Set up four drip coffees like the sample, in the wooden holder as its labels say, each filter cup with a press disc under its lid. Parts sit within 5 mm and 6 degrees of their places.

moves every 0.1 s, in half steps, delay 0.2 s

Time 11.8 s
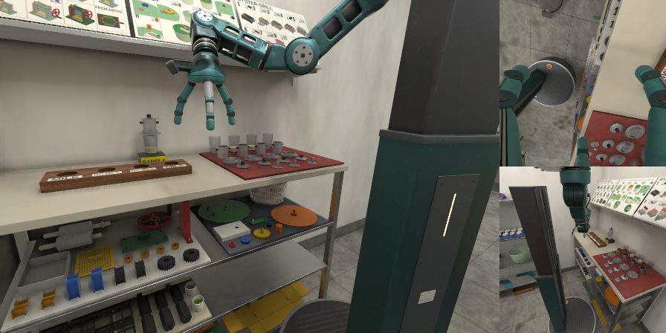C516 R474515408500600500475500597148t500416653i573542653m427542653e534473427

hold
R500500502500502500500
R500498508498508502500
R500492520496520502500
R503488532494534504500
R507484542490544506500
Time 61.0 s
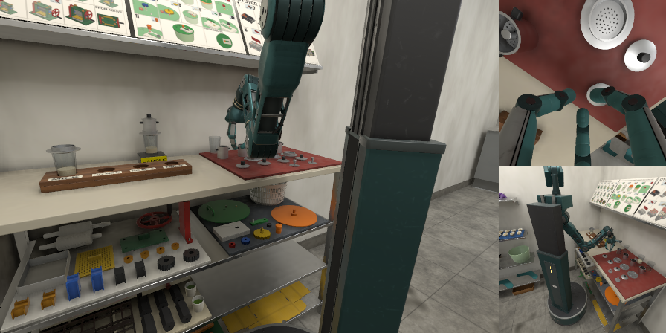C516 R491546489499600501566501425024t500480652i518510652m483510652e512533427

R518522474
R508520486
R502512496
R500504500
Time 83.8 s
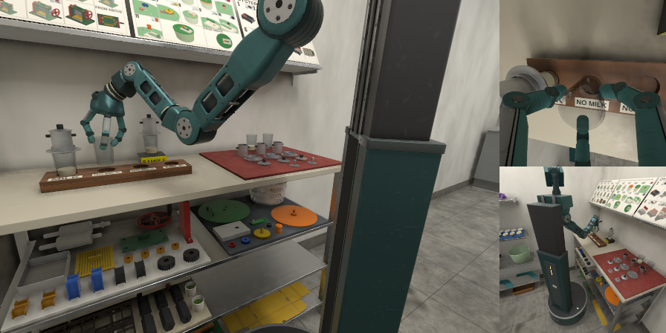C516 R385537441474597499597526503051t500467652i530517652m471517652e466520413

R500526500498500496500
R500528500
R500524500
R500518500
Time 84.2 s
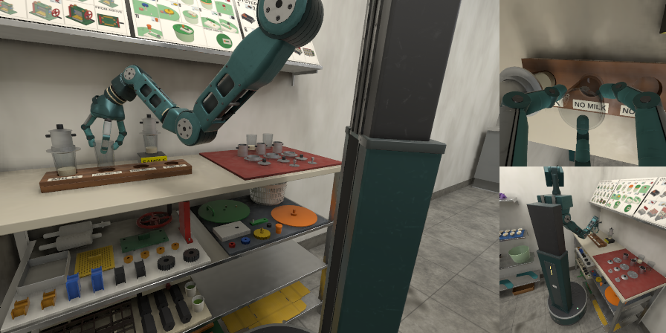C516 R385541442476597499597524502051t500467652i530517652m471517652e467520413

R500516500t500508498i489495497m511494497
R500512500t500503499i496498499m504498499
Rt500499500i501500500m499500500
R500502500t500499500i501501500
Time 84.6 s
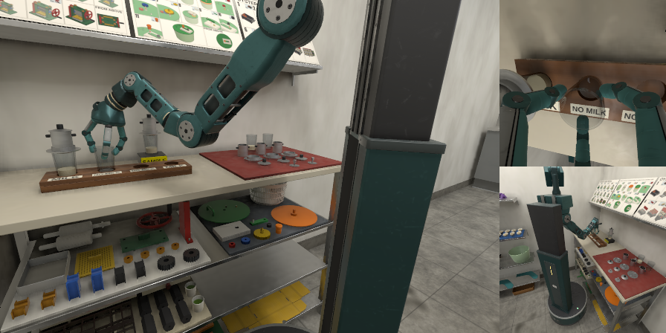C516 R385545442476597499597524502051t500467652i530517652m471517652e468521412

Rt500498500i502501500m499501500
Rt500498500i502501500m498501500
Rt500494500i505503500m495503500
Rt500492500i506504500m492504500
Rt500493500
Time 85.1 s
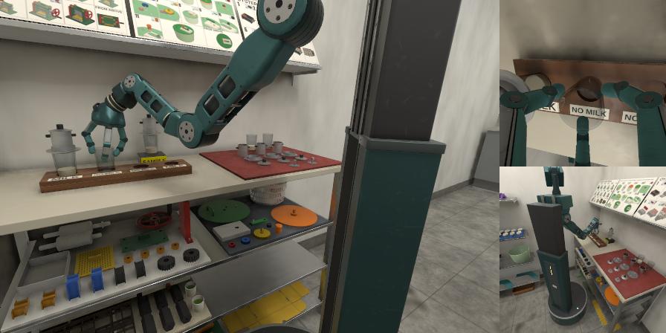C516 R385546442476597499597524502057t500464652i533519652m468518653e468522412

R502498500
hold
hold
hold
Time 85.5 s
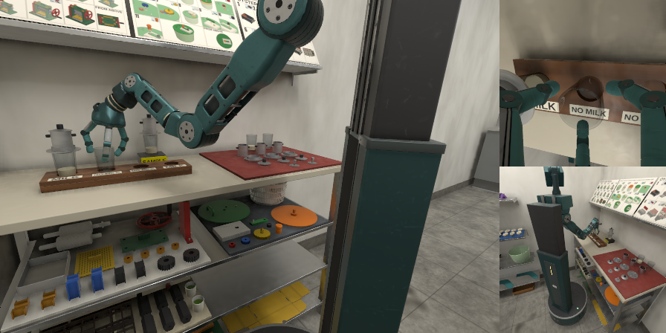C516 R385546442476597499597524502071t500456652i538522652m462522652e468522412

R500486500
R500468500
R500452500
R504446502t500502500i498499500m502499500
R520456512500502498500t500501500
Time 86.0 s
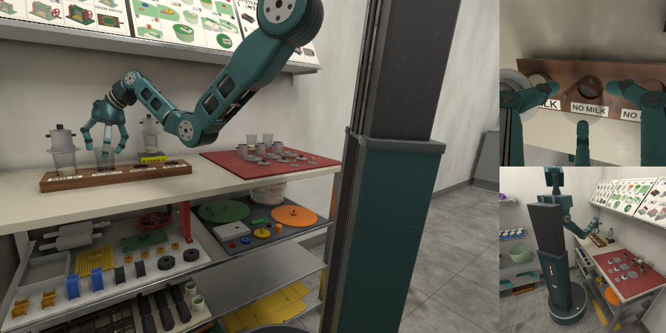C516 R385543442476597499597525502072t500456652i538522652m461522652e467521413

R536474523t500505500i493496499m507496499
R549492529500502496500t500503500i497498500m503498500
R555502531500502496500t500504499i495497499m505497499
R559508535500502496500t500501500i501501500m500500501
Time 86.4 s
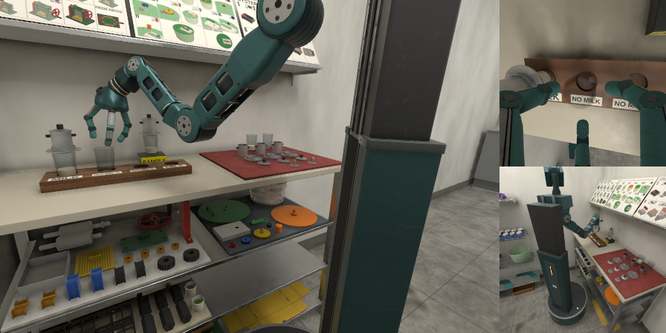C516 R389534444476597499597524501067t500458652i536521652m464521652e467519415

R565510539500502496500
R577514545500502494500i502501501
R587514550500504494500
R591514552500504494500
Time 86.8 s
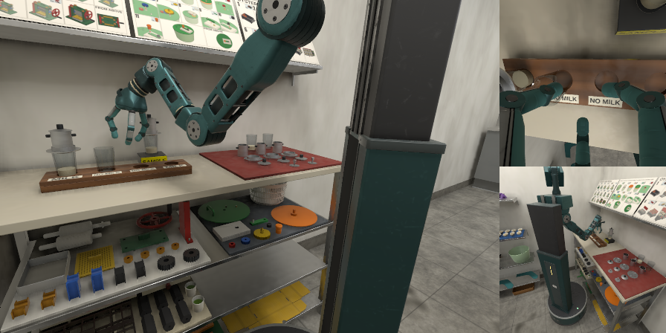C516 R402535452479598500598521500061t500461652i533519652m466519653e473522419

R593514554500504494500
R593516554500504494500
R593516554500504494500
R593516554500504492500
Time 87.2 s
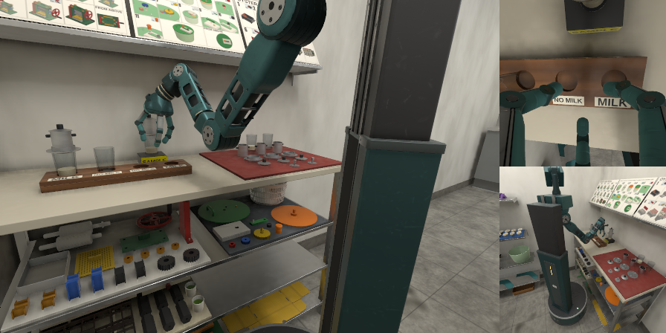C516 R422538463482598500598518497062t500461652i534520653m466520653e483526424

R593514554500504492500
R593514554500504494500
R593516554500504494500
R593516554500504494500
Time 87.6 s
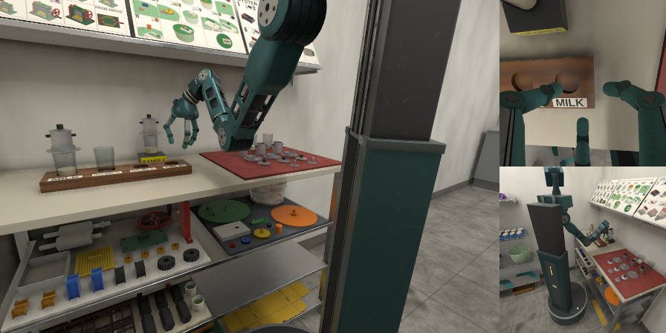C516 R443541475487599501599513494062t500461652i534520653m466520653e493527428

R593514554500504494500
R593514556500504494500
R593514554500504494500
R593516554500504494500
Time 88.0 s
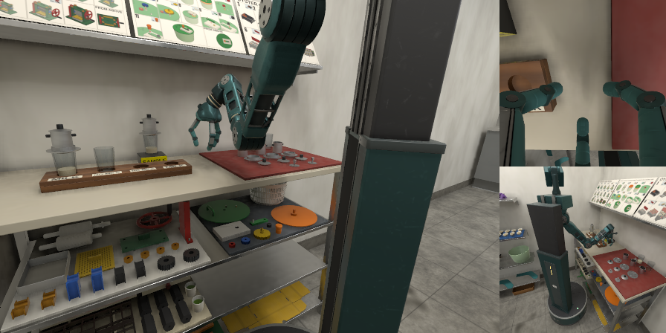C516 R463545487490600501599510491062t500461652i534520653m466520653e503527433

R591514554500504494500
R591514554500504492500
R591514554500504492500
R589514550500504494500
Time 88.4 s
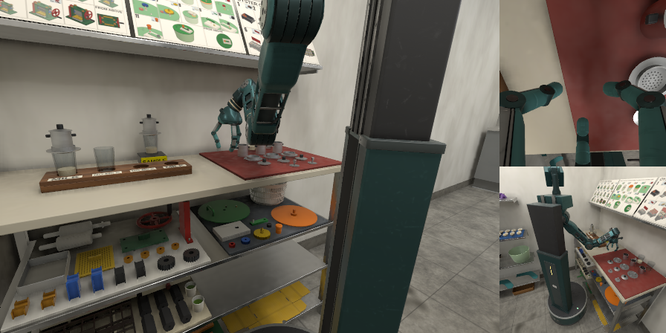C516 R483548499494600500599506488062t500461652i534520653m466520653e512523439

R581512547500502496500
R561510535500502496500
R538506523
R516502510
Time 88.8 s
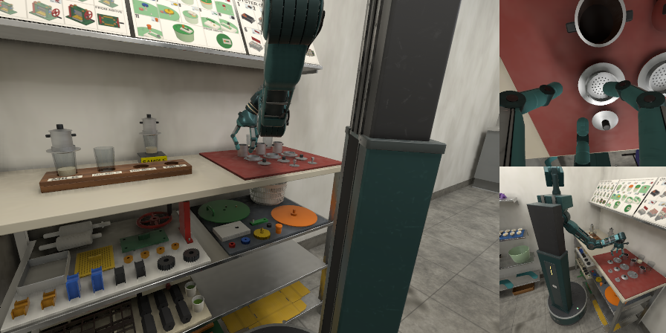C516 R503551510498600499599501486062t500461652i534520653m466520653e520517446

R504500502
hold
hold
R500514498
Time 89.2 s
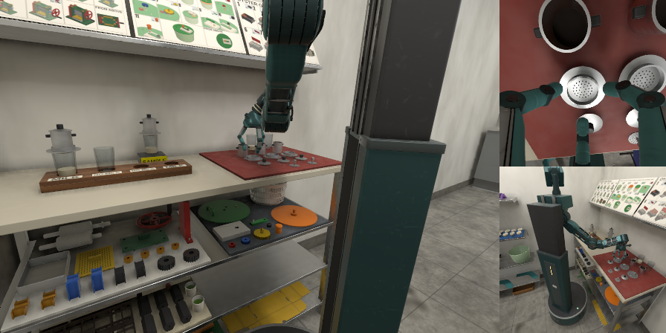C516 R508552513500600500599500485062t500461652i534520653m466520653e523515448

R500528496
R500534496
R498530500t500502500i497499500m503498499
R500520500t500504500i496497500m505497499
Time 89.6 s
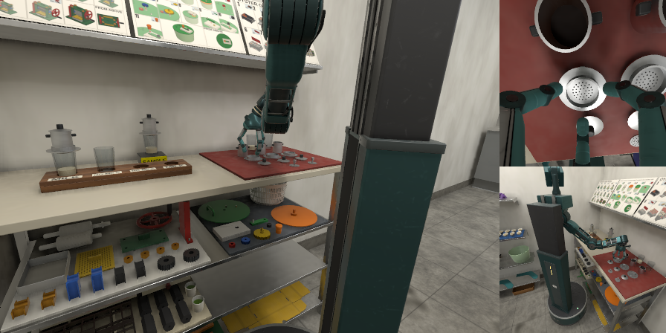C516 R508555513500600500599500485062t500461652i534520653m466520653e523516447

R500510500m505497500
R500506500t500504500i496497500m504498500
Rt500500501i499499500m501500500
Rt500504499i494496498m506497498
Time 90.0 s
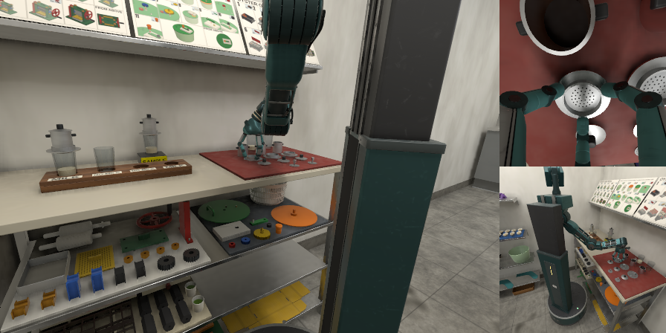C516 R508560513500600500599500485056t500464652i531518653m469518652e523517446

Rt500508497i489493496m511493496
Rt500511496i486492495m514492495
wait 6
R498488498
R494474496
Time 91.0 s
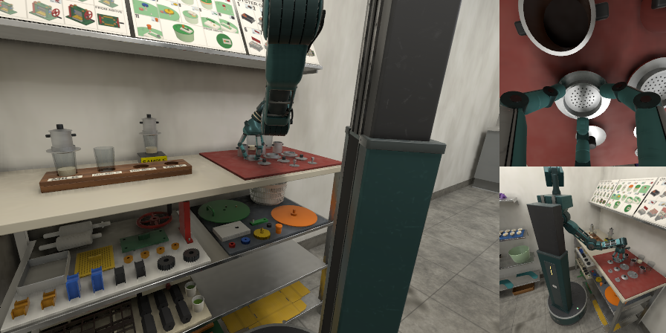C516 R508560513500600500599500485052t500465652i530517652m471517652e523517446

R476464486
R458460475
R449466469500498500500
R449474471
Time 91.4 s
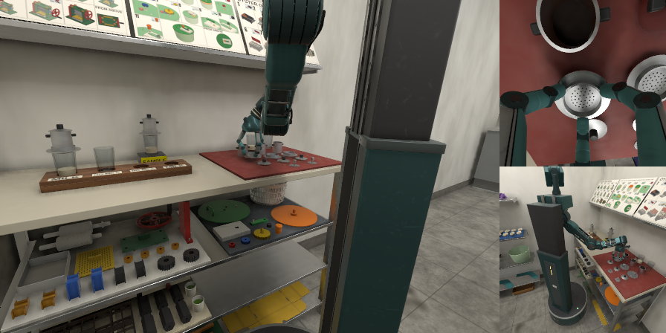C516 R506555512500600500599500485052t500465652i530517652m471517652e522517446

R447478471500498500500
R441478465500498500500
R425474457500496500500
R413474450498496500500
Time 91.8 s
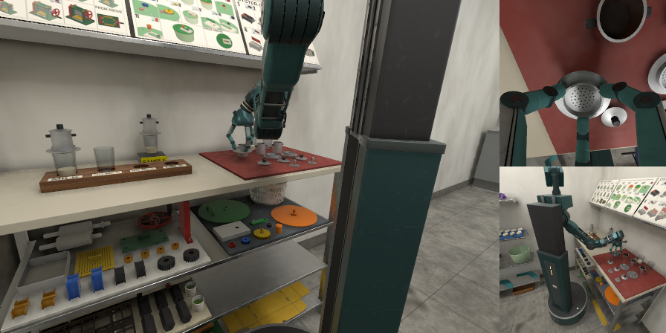C516 R494549505500600500599500487052t500465652i530517652m471517652e516520443

R407474446498496500500
R405474446500496500500
R407476446500496500500
R407480446498496500500
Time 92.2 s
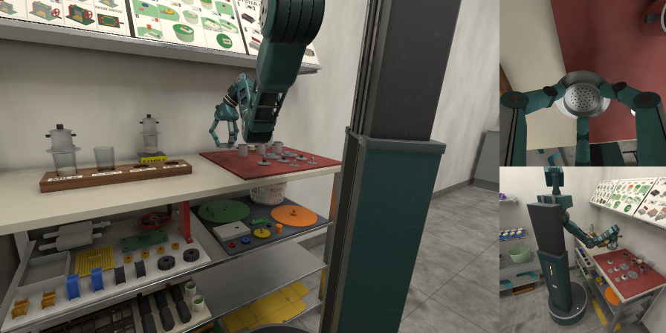C516 R477543495500600500599500489052t500465652i530517652m471517652e506523439

R407482446498496500500
R405482446500496502500
R405482446500496502500
R405482446
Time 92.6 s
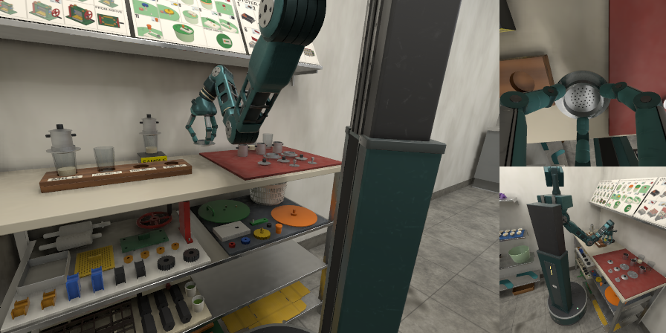C516 R456539483501600500600499492052t500465652i530517652m471517652e495523435

R407486446500496500500
R407486446500496500500
R405488446500496500500
R405488446500496502500
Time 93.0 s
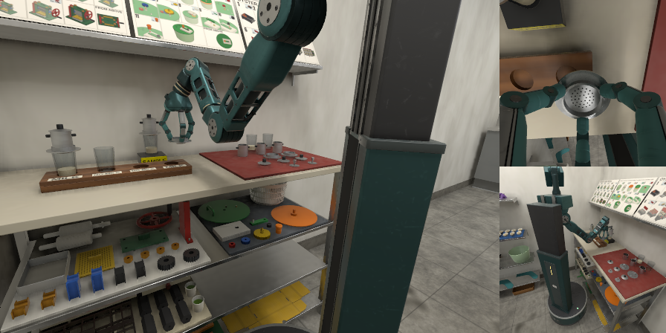C516 R436535471500600500600500495052t500465652i530517652m471517652e483521430

R405490444500496502500
R405488444500496502500
R405490446500496500500
R407492448500496500500
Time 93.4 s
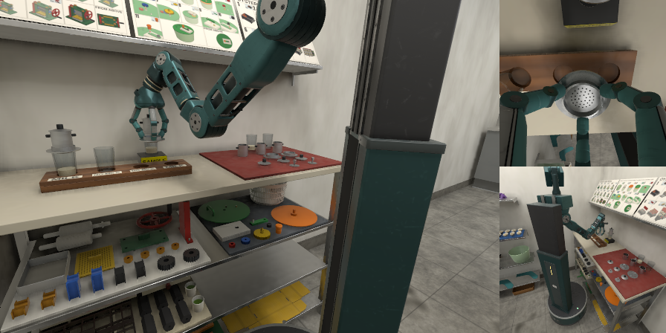C516 R415533459500600500600500498052t500465652i530517652m471517652e471516424

R413492450500496502500
R423492453
R441494465502498502500
R460496477
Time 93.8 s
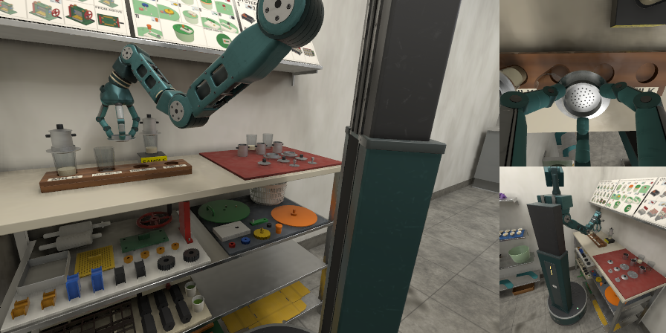C516 R395531447501600499600499501052t500465652i530517652m471517652e459509418

R480498488
hold
R500500500
hold
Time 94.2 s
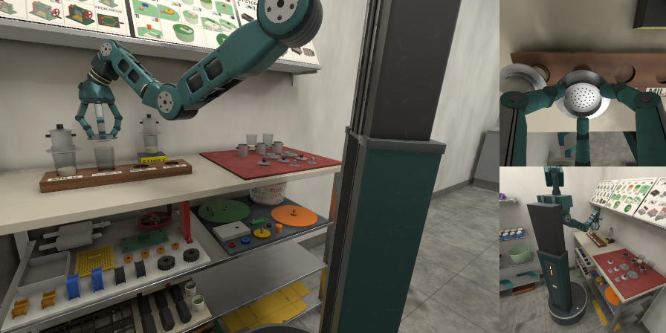C516 R385530441501600500600499502052t500465652i530517652m471517652e454504415

R500502500
R502514502
R502524502
R502526502
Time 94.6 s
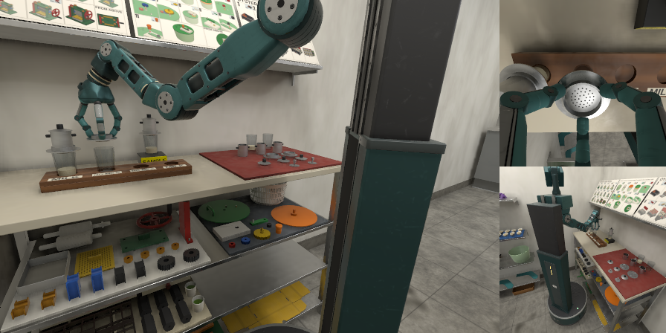C516 R385531441500600500600500502052t500465652i530517652m471517652e454504415

R500522500
R500518500
R500514500t500507498i490494497m510494497
R500510500t500502499i497498499m503498499
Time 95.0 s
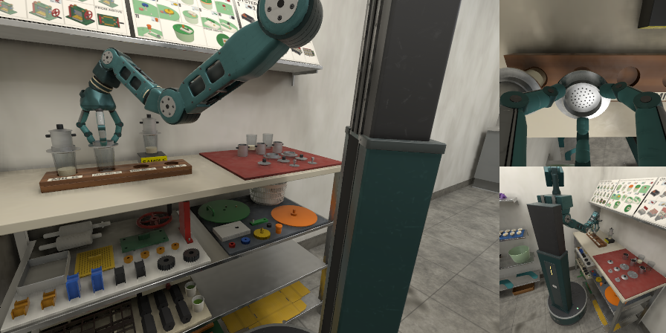C516 R385536442500600500600500502052t500465652i530517652m471517652e456507414

R500506500t500499500i501500500m499500500
Rt500499500i501501500m499501500
Rt500498500i502501500m498501500
Rt500498500i502501500m498501500
Rt500497500i503502500m497502500
